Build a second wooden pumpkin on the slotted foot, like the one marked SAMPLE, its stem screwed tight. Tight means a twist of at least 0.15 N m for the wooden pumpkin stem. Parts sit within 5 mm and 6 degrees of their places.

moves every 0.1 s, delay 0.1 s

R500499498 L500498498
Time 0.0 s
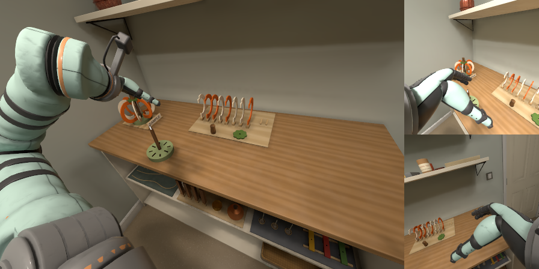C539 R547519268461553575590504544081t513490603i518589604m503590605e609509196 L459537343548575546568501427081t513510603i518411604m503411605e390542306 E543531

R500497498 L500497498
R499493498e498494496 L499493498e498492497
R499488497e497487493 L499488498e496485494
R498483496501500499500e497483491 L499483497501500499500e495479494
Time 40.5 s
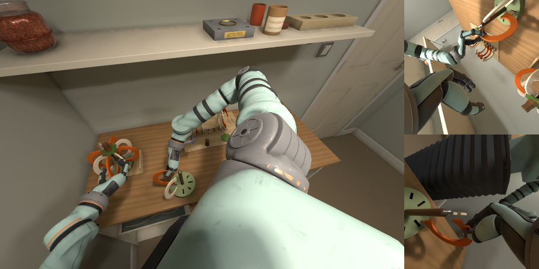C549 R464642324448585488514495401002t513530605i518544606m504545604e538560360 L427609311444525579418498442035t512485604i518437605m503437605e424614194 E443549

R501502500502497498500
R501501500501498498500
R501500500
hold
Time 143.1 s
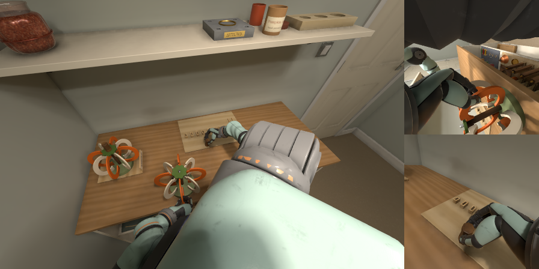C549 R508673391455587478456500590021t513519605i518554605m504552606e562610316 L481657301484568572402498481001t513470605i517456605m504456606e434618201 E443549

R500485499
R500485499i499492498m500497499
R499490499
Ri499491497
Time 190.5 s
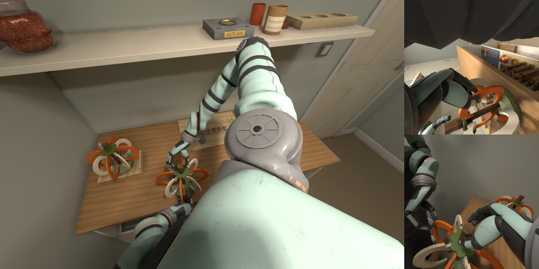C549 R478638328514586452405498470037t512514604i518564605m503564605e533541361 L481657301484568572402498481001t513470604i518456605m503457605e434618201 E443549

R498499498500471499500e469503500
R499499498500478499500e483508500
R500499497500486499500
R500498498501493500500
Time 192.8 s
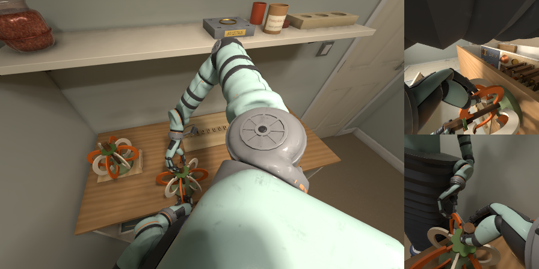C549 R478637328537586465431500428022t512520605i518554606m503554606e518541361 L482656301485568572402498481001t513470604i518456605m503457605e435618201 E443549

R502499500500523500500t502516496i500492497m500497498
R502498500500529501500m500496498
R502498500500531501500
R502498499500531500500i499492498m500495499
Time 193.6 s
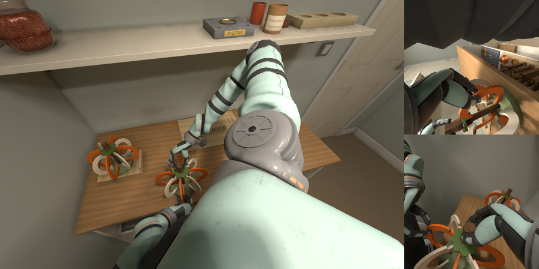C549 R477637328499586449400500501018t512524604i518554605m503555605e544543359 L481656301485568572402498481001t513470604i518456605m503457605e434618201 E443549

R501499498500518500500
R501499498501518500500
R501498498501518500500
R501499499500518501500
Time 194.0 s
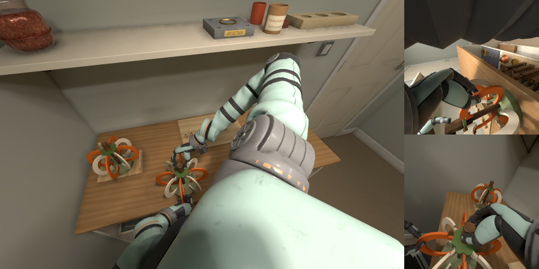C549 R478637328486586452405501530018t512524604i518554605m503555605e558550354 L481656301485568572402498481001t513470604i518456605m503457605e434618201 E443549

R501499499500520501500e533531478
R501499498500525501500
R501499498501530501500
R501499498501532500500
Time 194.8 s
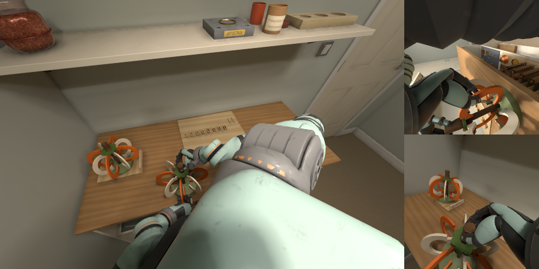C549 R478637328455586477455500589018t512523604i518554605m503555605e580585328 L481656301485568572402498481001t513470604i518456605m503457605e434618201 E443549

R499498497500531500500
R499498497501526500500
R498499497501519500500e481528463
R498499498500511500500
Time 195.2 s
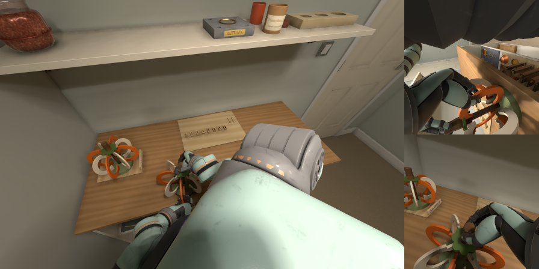C549 R478637328450586496494501600018t512523604i518554605m503555605e575607306 L481656301485568572402498481001t513470604i518456605m503457605e434618201 E443549

hold
hold
hold
hold
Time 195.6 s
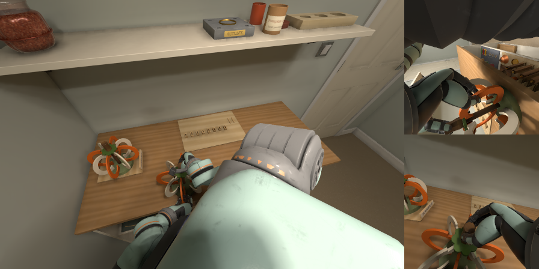C549 R478637328450586503508500600018t512523604i518554605m503555605e572611301 L481656301485568572402498481001t513470604i518456605m503457605e434618202 E443549

hold
R498498500
hold
Rt503513497m501495498
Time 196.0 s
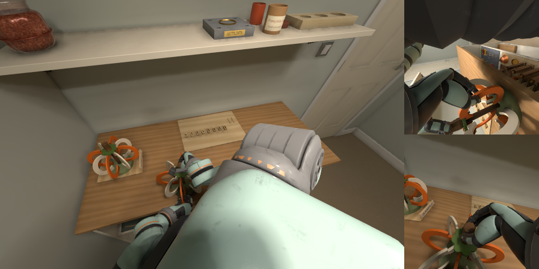C549 R478637329450586503507500600018t512523604i518554605m503555605e572611301 L481656301484568572402498481001t513470604i518456605m503457605e434618201 E443549

hold
Rt503512497
Rt501506499i500496499m500498499
Rt499500500i500501500m499500500
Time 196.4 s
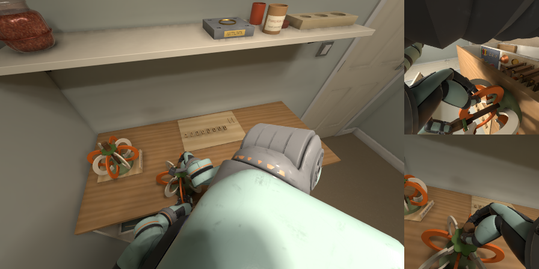C549 R478637329450586503507501600020t512522605i518554605m503555605e571611301 L481656301484568572402498481001t513470604i518456605m503457605e434618201 E443549

R499498499t499499500m499501500
Rt500499500i500502500m500502500
R499498499501497501500t500498500i500502500m500503500
R500499500501491502500t500497500i500504500m500504500
R501500501500484504500t501492499i500508500m500508500e522470534
R501500501500477505500t501494500
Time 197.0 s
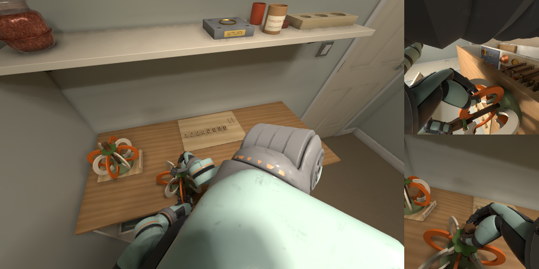C549 R478637329448586501501500600025t512520605i518557605m503558605e574608304 L481656301485568572402498481001t513470604i518456605m503457605e434618202 E443549

R501500502499471506500t501496500
R501500502498466507500e513435555
R499500501497464506500
R498499501496462505500
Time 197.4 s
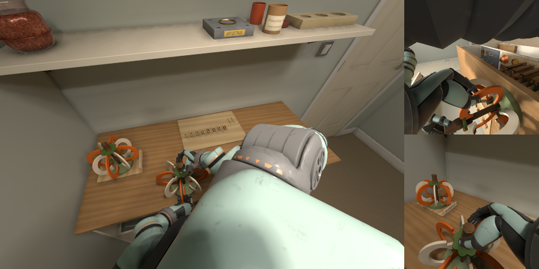C549 R478638329445581477460499592037t513514605i518564605m503565605e582585325 L481656301484568572402498481001t513470604i518456605m503457605e434618201 E443549

R498499502496462505500m500499500
R497499502496462504500
R497498502496463502500
R498497503496464501500e452470533
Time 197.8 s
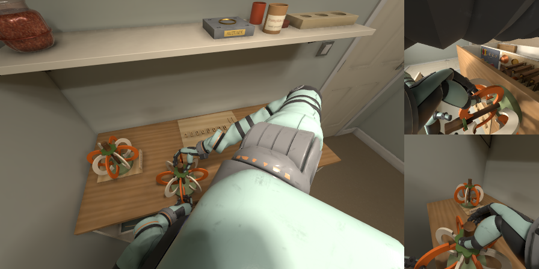C549 R477638328463575446417499555037t513514605i518564605m503564605e572564345 L481656301484568572402498481001t513470604i518456605m503457605e434618201 E443549

R498497503497464501500
R498499501498463499500
R498499499498462499500
R497499499499461499500
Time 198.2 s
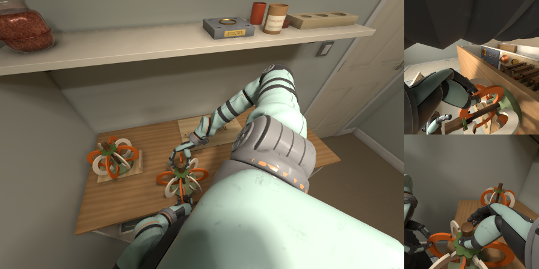C549 R477638328496572431400498504037t513514605i518564605m503564605e553557356 L481656301484568572402498481001t513470604i518456605m503457605e434618201 E443549

R496499498500463499500
R496499497500465498500
R496498497500469499500
R497498497500475499500
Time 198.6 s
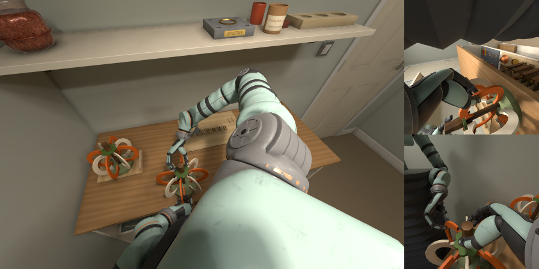C549 R478638328534571438413499450037t513514605i518564605m503564605e536562360 L481656301484568572402498481001t513470604i518456605m503457605e434618201 E443549

R499499497501481499500
R499498497501486500500
R499498498500492500500
R500499498500497500500
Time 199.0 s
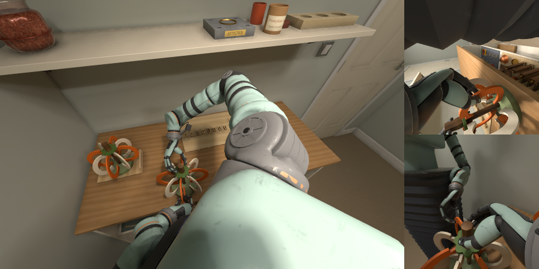C549 R478638328552571451432499427037t513514605i518564605m503564605e525564360 L482656301485568572402498481001t513470604i518456605m503457605e435618201 E443549

hold
hold
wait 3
R501498498
hold
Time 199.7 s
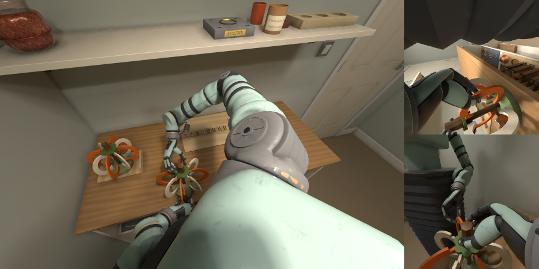C549 R477638328553571453434499425037t513514605i518564605m503564605e524564360 L482656301485568572402498481001t513470604i518456605m503457605e435618201 E443549

R501498498
hold
hold
R501499499501504500500t500503500i500497500m500497500
R501499499501507500500t500505500i500495500m500495500
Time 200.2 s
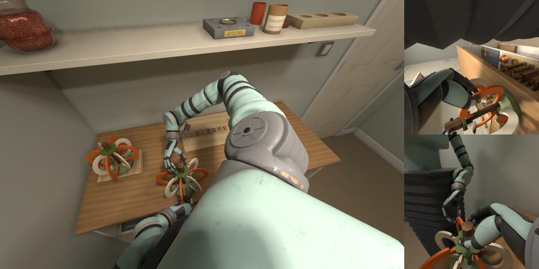C549 R478638328552571452433500426037t513514605i518564605m503564605e524564360 L482656301485568572402498481001t513470604i518456605m503457605e435618201 E443549

R501499499500506500500t500505500m500495500
R501498499500502500500t500505500i500495500m500495500
R500498499t500505500i500495500m500495500
Rt500505500i500495500m500495500
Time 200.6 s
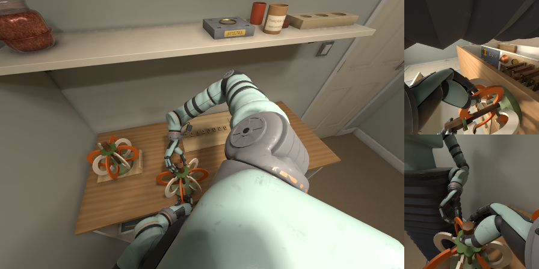C549 R478638328549571449429500430026t513520605i518558605m503558605e527563360 L481656301485568572402498481001t513470604i518456605m503457605e434618201 E443549

Rt500505500i500495500m500495500
Rt500500499i500494500m501500500
R501500498t501512497i499493498m501496498
R501501499500501500500t502523491i499486494m501492496
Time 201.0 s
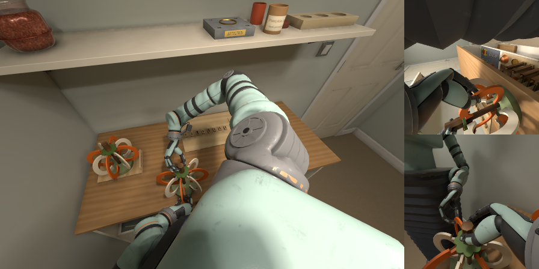C549 R478638328549571449429500430021t513521605i518554606m503556606e527563360 L482656301485568572402498481001t513470604i518456605m503457605e435618201 E443549

R501501499500506500500t503532486i499481491m500489495
R501500500501511500500
R502499500501516500500m500489496
R502499500500519500500
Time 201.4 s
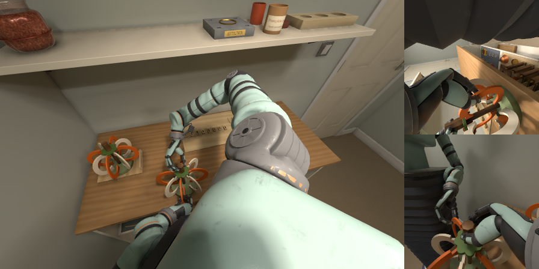C549 R478639328543571444421500439017t513524604i521553605m503555605e530563360 L481656301485568572402498481001t513470604i518456605m503457605e434618201 E443549

R502499500500521500500
R503499500500522500500
R503499500500521500500
R503499500500521500500
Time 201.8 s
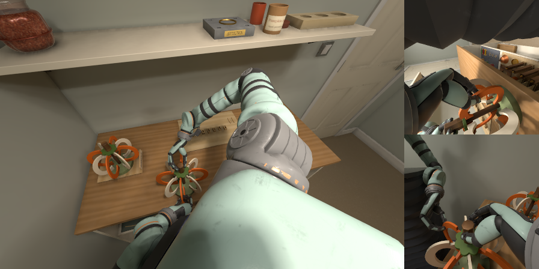C549 R478639328526571435407500463017t513524604i521553605m504555605e540561359 L481656301485568572402498481001t513470604i518456605m503457605e434618201 E443549

R503499499500521500500
R503500499500521500500
R503500499500522500500
R503499499500522501500
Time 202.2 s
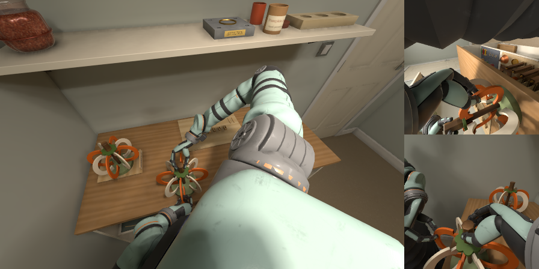C549 R478639329502571430400501499017t513525604i521553605m504555605e550558357 L481656301485568572402498481001t513470604i518456605m503457605e434618201 E443549

R503499499500521501500t504529487i496481492m500487495
R502499498500521500500
R502499498500521500500
R502500498500521501500
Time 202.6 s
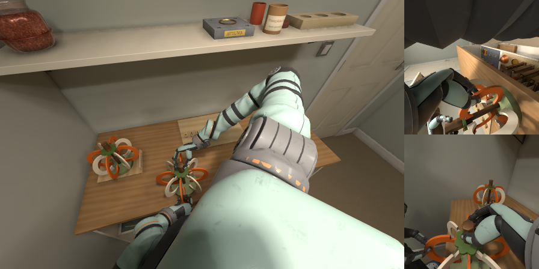C549 R478639329479571433405500531017t513525604i520553605m503555605e559557353 L481656301485568572402498481001t513470604i518456605m503457605e434618201 E443549

R502500497500521501500
R503500497500521500500
R503500497500522500500
R502500497500522500500
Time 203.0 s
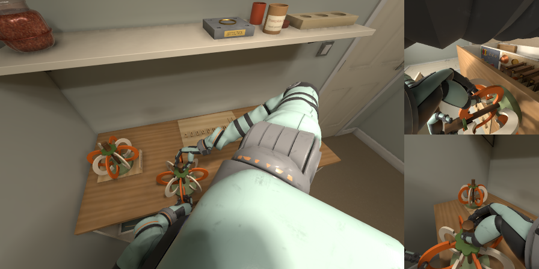C549 R478639328459571443419500559017t514525604i520553605m503555605e572564345 L481656301485568572402498481001t513470604i518456605m503457605e434618201 E443549

R502500497500522500500
R502500498500521500500
R502500498500521500500e517535454
R501500497500521500500
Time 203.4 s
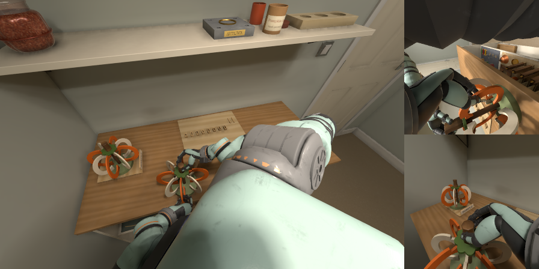C549 R479639329443571459442501581017t514524604i520553605m503555605e584579328 L481656301485568572402498481001t513470604i518456605m503457605e434618201 E443549

R501499498501519500500
R501499498501515500500e502523466
R500500499500508500500
hold
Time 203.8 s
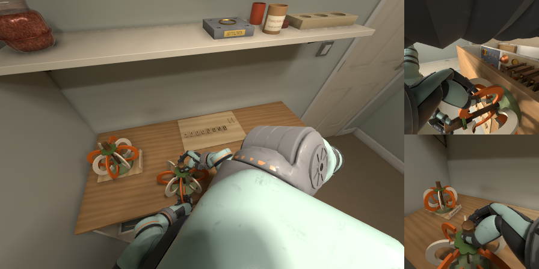C549 R479639329435571475464500593017t514524604i520553605m503555605e588592310 L481656301485568572402498481001t512470604i518456605m503457605e434618202 E443549

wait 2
R500499499t502516495i498490497m500494498
Rt499500500i500500501m500499500
R499499499t500499500i500501500m500501500
R499499499500499501500t500499500i500501500m500502500
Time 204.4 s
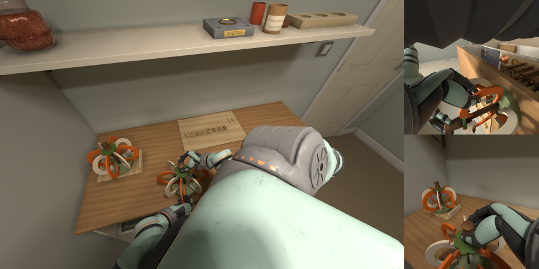C549 R479639329434571475465500594020t514523604i520554606m503556605e588592309 L481656301485568572402498481001t513470604i518456605m503457605e434618201 E443549

R499499500500494501500t500499500i500502499m500502500
R498499500500487500500t500498500i500502500m500503500
R497499501500478500500t499492500i500509500m500508500
R496498502500471500500i499508500m500506500
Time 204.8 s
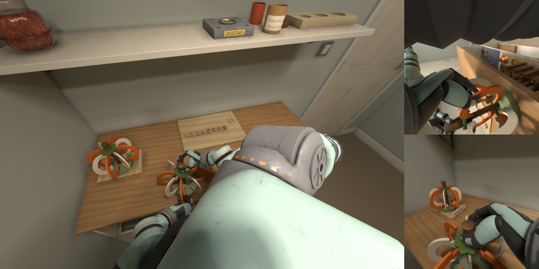C549 R479639328438571466451500587024t514521604i520556605m503559605e587588315 L481656301484568572402498481001t513470604i518456605m503457605e434618202 E443549

R495498501500466500500t499494500i498506500
R495498501500462500500t500498500
R495496504500461500500e442449557
R497495505500462500500e449466538
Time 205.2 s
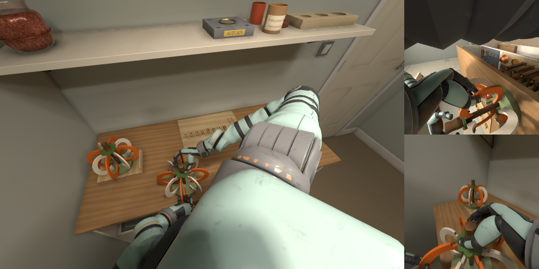C549 R477639328463570439414499551037t513514604i518564605m503564605e573567343 L481656301484568572402498481001t513470604i518456605m503457605e434618201 E443549

R498497502500461499500e456485525
R498498500500460499500
R498499499500460498500
R497498499500460498500
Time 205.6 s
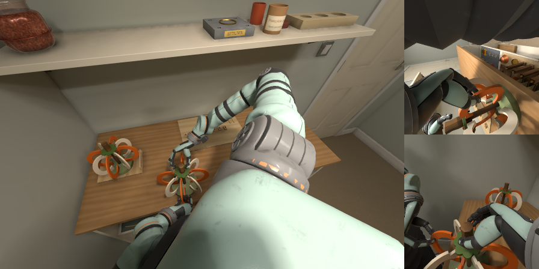C549 R478639329503571429400498494037t513514604i518564605m503564605e553559356 L481656301484568572402498481001t513470604i518456605m503457605e434618201 E443549

R496498498500459499500
R495498496500459499500
R495498495501461499500
R496498495501463500500
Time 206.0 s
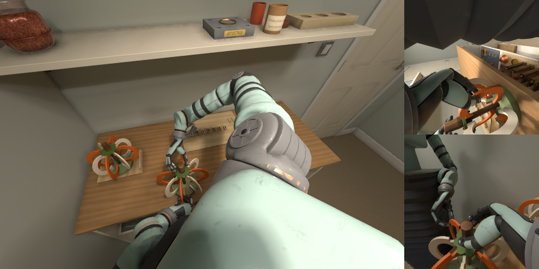C549 R478639328543570443421499439037t513514604i518564605m503564605e534564359 L481656301484568572402498481001t513470604i518456605m503457605e434618201 E443549

R498498495500468500500
R499498496501474499500
R499499496501481499500
R499499497500487500500
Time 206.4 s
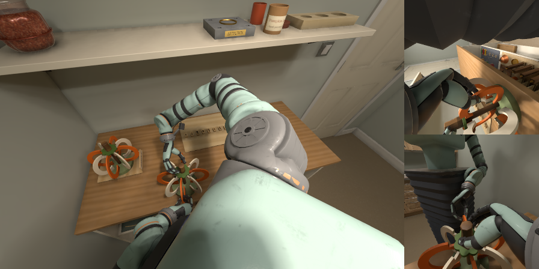C549 R478639328563570467454500411037t513514604i518564605m503564605e517566359 L482656301485568572402498481001t513470604i518456605m503457605e435618201 E443549

R500498498500493500500
hold
hold
R502499498501500501500t500503500i500497500m500497500
